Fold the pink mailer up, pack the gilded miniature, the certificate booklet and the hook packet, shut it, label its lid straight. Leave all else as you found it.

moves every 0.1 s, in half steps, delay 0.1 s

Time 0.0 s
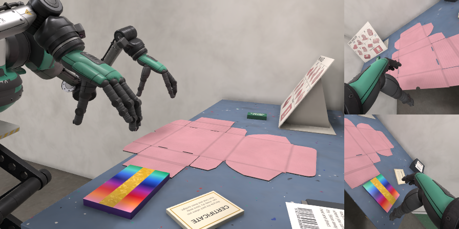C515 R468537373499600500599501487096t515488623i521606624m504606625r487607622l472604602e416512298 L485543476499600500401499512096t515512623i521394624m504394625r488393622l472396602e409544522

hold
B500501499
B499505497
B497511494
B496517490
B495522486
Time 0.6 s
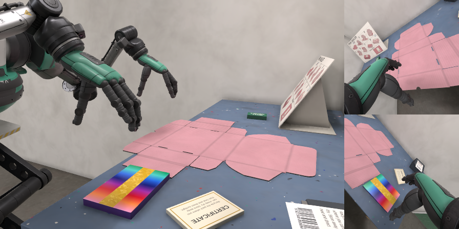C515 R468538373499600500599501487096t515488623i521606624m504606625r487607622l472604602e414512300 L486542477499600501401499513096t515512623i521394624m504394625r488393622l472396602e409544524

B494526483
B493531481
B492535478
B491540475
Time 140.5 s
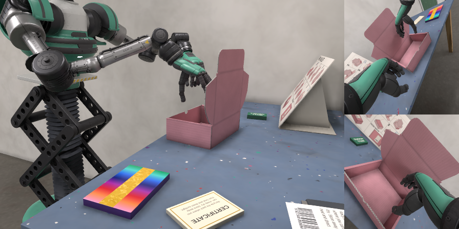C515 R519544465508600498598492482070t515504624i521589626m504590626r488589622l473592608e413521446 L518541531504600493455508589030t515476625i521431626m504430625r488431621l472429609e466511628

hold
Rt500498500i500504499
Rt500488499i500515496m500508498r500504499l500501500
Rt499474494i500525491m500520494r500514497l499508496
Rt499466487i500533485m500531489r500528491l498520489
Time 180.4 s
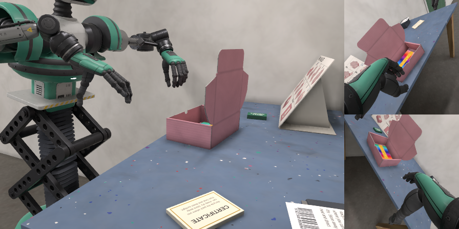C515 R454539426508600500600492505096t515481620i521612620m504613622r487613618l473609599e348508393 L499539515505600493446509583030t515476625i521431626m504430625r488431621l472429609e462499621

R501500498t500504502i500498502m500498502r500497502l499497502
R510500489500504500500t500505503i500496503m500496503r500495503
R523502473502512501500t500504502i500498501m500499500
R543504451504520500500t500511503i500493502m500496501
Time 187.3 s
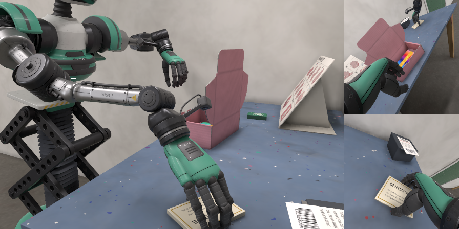C515 R516575358511599505557498418081t515499624i521593625m504596625r487594621l472593608e421522413 L499539515505600493446509583030t515476625i521431626m504430625r488431621l472429609e462499621

R498508499
R498504499
R498496499
R497488501
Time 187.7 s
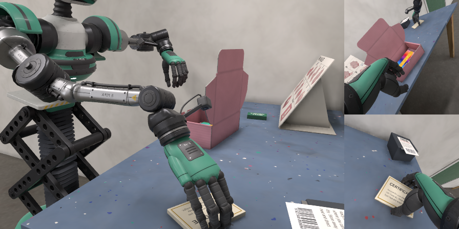C515 R516575358511599505557498418081t515499624i521593625m504596625r488594621l472593608e421522413 L499539515505600493446509583030t515476625i521431626m504430625r488431621l472429609e462499621

R500474500
R500462500
R499450502
R497444501e491486482
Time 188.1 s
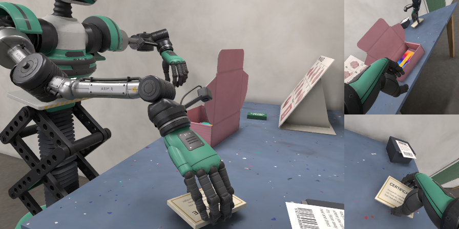C515 R516571358511599505556498417080t516499624i521594625m504595625r488594621l472593608e420521412 L499539515505600493446509583030t515476625i521431626m504430625r488431621l472429609e462499621

R500438500
R500436500
R499436502
R497442501
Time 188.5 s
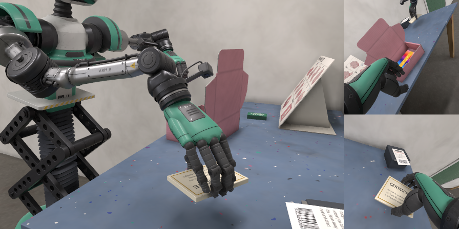C515 R516558358511599505556498417080t516499624i521594625m504595625r488594621l472593608e419518409 L499539515505600493446509583030t515476625i521431626m504430625r488431621l472429609e462499621

R498458499
R500472500
hold
R502496501
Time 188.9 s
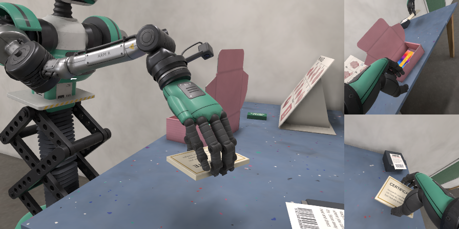C515 R516548358511599505556498417080t516499624i521594625m504595625r488594621l472593608e419515408 L499539515505600493446509583030t515476625i521431626m504430625r488431621l472429609e462499621

hold
hold
R494498513500498500500 L514500509
R488498530500496500500 L530500521
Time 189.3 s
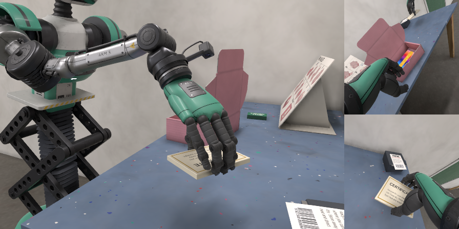C515 R516548358511599505557498418080t516499624i521594625m504595625r488594621l472593608e419514408 L500539515505600493446509583030t515476625i521431626m504430625r488431621l472429609e462499621

R479498554500494500500 L554502536
R472498573500492500500 L575502548500502500500
R468498587500492500500 L588504557
R468496593502490501500t499521501i500485501m500499500r500494501 L589504559
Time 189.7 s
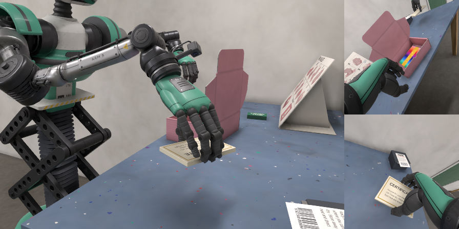C515 R512548370511599505560498420080t516499624i521594625m504595625r488594621l472593608e412522406 L513540524504600493446509584030t515476625i521431626m504430625r488431621l472429609e460493623

R466496597502490501500e460528490 L579504552
R464496596502490501500 L562502542501502498500
R465498594502490501500 L537500524
R467496595502490501500 L517500510
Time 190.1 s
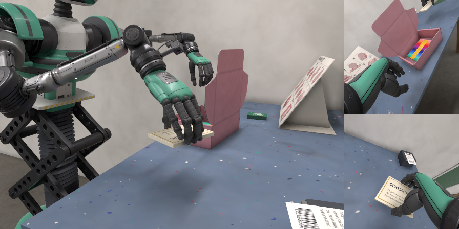C515 R504547391511599506566497425080t515499625i521593626m504595625r487594622l472593608e403529404 L528541534504600492447509585030t515476625i521431626m504430625r488431621l472429609e460494623

R467496595501490503500t500522500r500496500
R467496595501490503500
R469498596502490501500
R473498596502490501500
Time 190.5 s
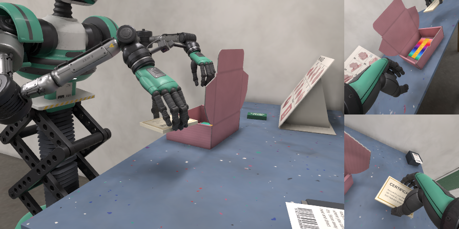C515 R497546411510599507571498430080t515499625i521593626m504595625r487594622l472593608e399534405 L529541534505600493447509585030t515476625i521431626m504430625r488431621l472429609e460495622

R489496594502490501500
R508496592502490501500e536504523
R527498590499492502500e550500530
R540498589499492502500e561498540
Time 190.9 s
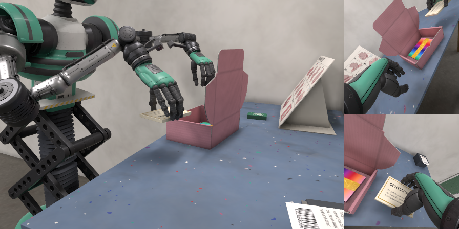C515 R496546430509599508576498435080t515499625i521594626m504595625r487594622l472593608e402536408 L529541534505600493447509585030t515476625i521431626m504430625r488431621l472429609e460495622

R544498589502492501500e563498545
R546494590503492499500e561494548
R546496590500494500500e560492552
R546496590500494500500e556484550
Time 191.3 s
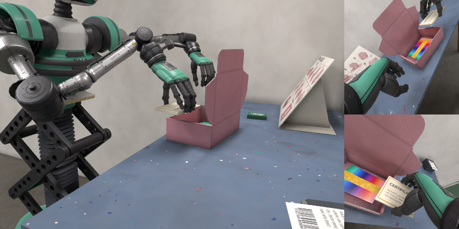C515 R506545450508599509579499439080t515499625i521594626m504595625r487594622l472593608e416536417 L529541534505600493447509585030t515476625i521431626m504430625r488431621l472429609e460495622

R544498589501492498500e553466538 L499498502
R545496587501492498500e553450529
R546498581501492498500e549458536
R544502571500494500500e542474548
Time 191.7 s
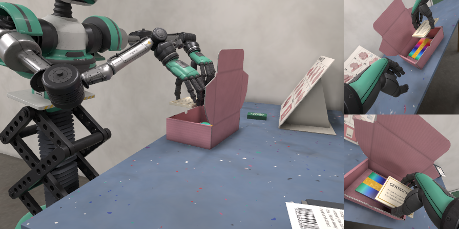C515 R516545468508599509582499443080t515499625i521594626m504595625r487594622l472593608e428529426 L529540534505600493447509585030t515476625i521431626m504430625r488431621l472429609e460494623

R542512548500496500500
R538518522501498498500
R528520502
R519516493
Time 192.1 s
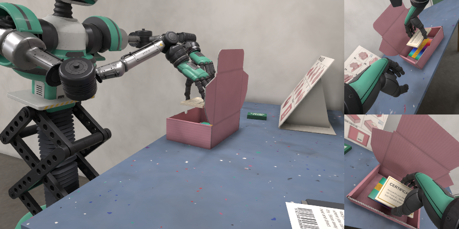C515 R524548477508599509584499445080t515499625i521594626m504595625r487594622l472593608e434525435 L529541535505600493447509585030t515476625i521431626m504430625r488431621l472429609e460494623

R510508493
R502502496
Rt501521501i500484501r500494501
hold
R500500500
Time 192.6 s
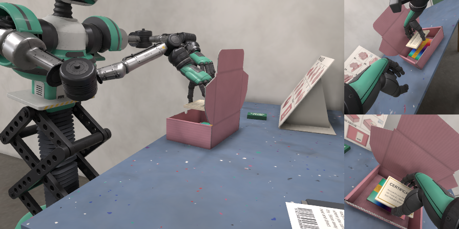C515 R526550476508599509584498445080t515499625i521594626m504595625r487594622l472593608e435525436 L529541534505600493447509585030t515476625i521431626m504430625r488431621l472429609e460494623

R503504499r501496500
R506510496
R510520493
R511530492
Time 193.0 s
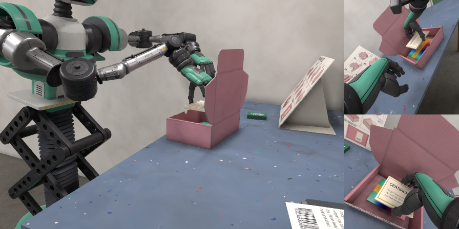C515 R527550476508599509584498445080t515499625i521593626m504595625r487594622l472593608e435525436 L529540534505600493447509585030t515476625i521431626m504430625r488431621l472429609e460494623

R510538493
R506542496
R500544500
R497546501
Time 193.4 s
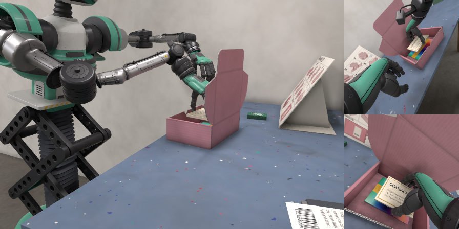C515 R529558475508599509584498445080t515499625i522593626m504595625r488594622l472593608e434528437 L529541534505600493447509585030t515476625i521431626m504430625r488431621l472429609e460494623

R498540499
R498534499
R498526499e496504498
R499520502
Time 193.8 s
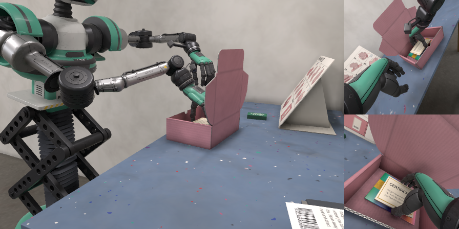C515 R529567475508599509584498445080t515499625i522593626m504595625r488594622l472593608e432532438 L529541534505600493447509585030t515476625i521431626m504430625r488431621l472429609e460494623

R500512500
R499508502
hold
hold
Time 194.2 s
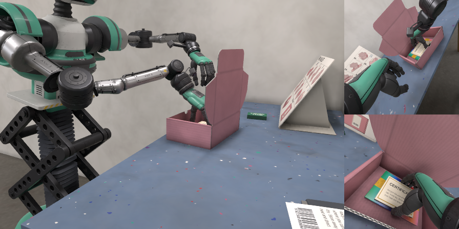C515 R529570475509599509584498445080t515499625i522593626m504595625r488594622l472593608e431532438 L529540534505600493447509585030t515476625i521431626m504430625r488431621l472429609e460494623

R500506500t501516501i499488501r500496500
Rt500505500i500496500m500499500r500499500
Rt500499500i500501500m500501500r500501500
Rt500499500i500501500m500502500r500502500l500501499
Rt500499500i500502500m500503500r500502500l500502499
Rt500498500i500502500m500504500r500503500l500503499
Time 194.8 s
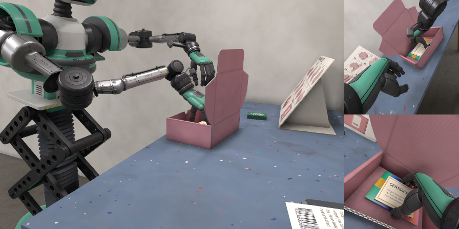C515 R529570475509599509584497445083t515497624i521595626m504595625r488595622l473592608e431532438 L529540534505600493447509585030t515476625i521431626m504430625r488431621l472429609e460494623

Rt500495500i500503501m500509501r500507500l500507497
Rt500492499i500507500m500510501r500508500l500507497
Rt500493498m500511500l499508496
Rt500498499m500508500l499506497
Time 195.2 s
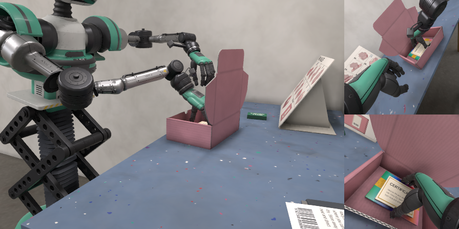C515 R529570475509599509584497445096t515490624i522601626m504602625r488603622l473597606e431532438 L529540535505600493447509585030t515476625i521431626m504430625r488431621l472429609e460494623

hold
Ri500503499m500500501
Rm500498500
Rm500496500
Rm499496500
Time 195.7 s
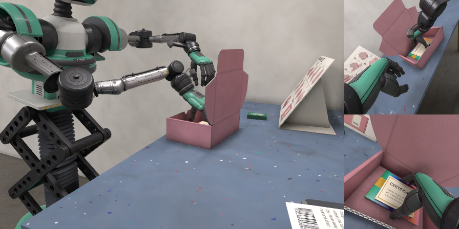C515 R529571475508599509584498445096t515490623i521602626m504608625r488604622l472602604e431532438 L529540534505600493447509585030t515476625i521431626m504430625r488431621l472429609e460494623

R498498499m499496501
R497494501m499496501
R500486500m500496501
R500476500m500497500
R500464500
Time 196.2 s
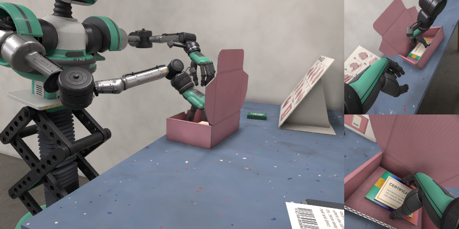C515 R528569475508599509584498445096t515490623i521602625m504603626r488604622l472602604e431532438 L529540534505600493447509585030t515476625i521431626m504430625r488431621l472429609e460494623

R497452501500498500500m500501500
R495438502499496502500
R486428502497490501500
R470426503495478502500e499476469
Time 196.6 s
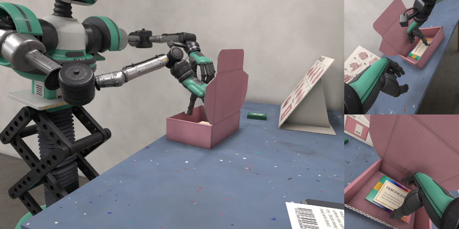C515 R528558475507599509585498447096t515490623i521602625m504603626r488604622l472602604e433529437 L529540534505600493447509585030t515476625i521431626m504430625r488431621l472429609e460494623

R454430505492468503500
R454444505491470505500
R464462505494476504500
R481482502496486503500 L500500500
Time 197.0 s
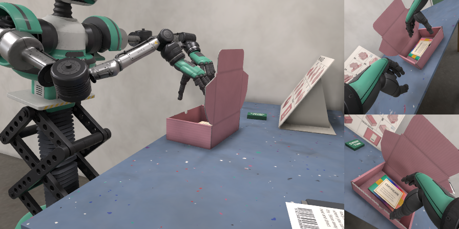C515 R519545476504600505594497465096t515490623i521602625m504604626r488604622l472602604e432525430 L529540534505600493447509585030t515476625i521431626m504430625r488431621l472429609e460494623

R493494501499494502500
hold
R500500500
L503500499500498500500t500502500i500498500m500498500r500497500l500497500
L518500500499494502500t500508500i500492500m500492500r500492500l500492500
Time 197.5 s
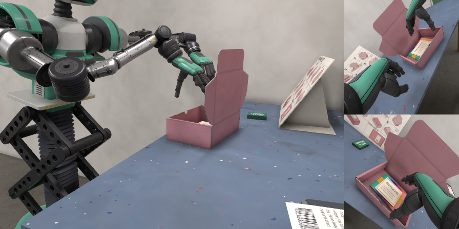C515 R517543476503600504595498469096t515490623i521602625m504604626r488604622l472602604e431524428 L529541534505600493447509585030t515476625i521431626m504430625r488431621l472429609e460495623

L538500498501488503500t500513500i500487500m500487500r500487500l500487500
L571502495501478503500t500517500i500483500m500483500r500485500l500484499
L598504493500470504500t500518500i500482500m500483500r500483500l500484497
L614508492500466504500t500519500i500482500m500482500r500484500l500485495
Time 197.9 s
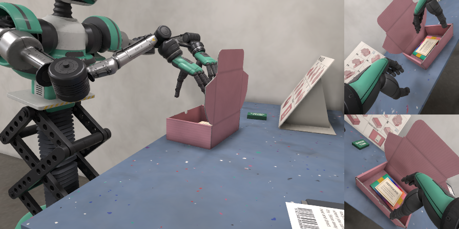C515 R517543476503600504595498469096t515490623i521602625m504604626r488604622l472602604e431524428 L537541534504600493439508579054t515487625i521418626m504418625r488418622l472416609e465506618

L621506492502464505500t500518499i500483499m500482500r500484500l500486494
L621506492503462504500t500513498r500490500
L621506491503460504500r500492500
L621506492501462503500r500495500
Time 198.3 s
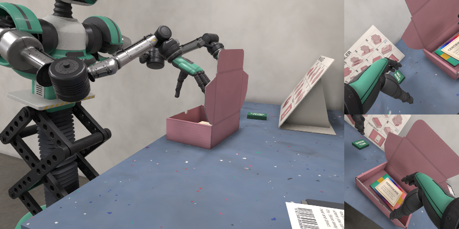C515 R518543476503600504595498469096t515490623i521602625m504604626r488604622l472602604e431524428 L559542533500600494423504564095t515508624i521398625m504398626r488400622l472399604e479519600

L618508493501464503500
L600522494502468501500
L575540495503476499500
L544560501503486499500
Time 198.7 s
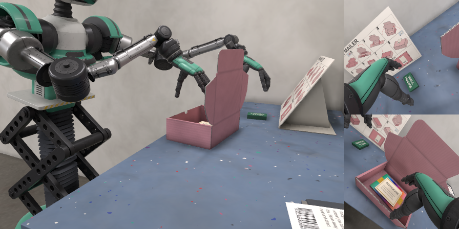C515 R518543476503600504595498469096t515490623i521602625m504604626r488604622l472602604e431524428 L586546531497600494408500539096t515512623i521397625m504395625r488394622l472396603e490516577

L519572502501494498500
L507564503
L503544504
L500520500
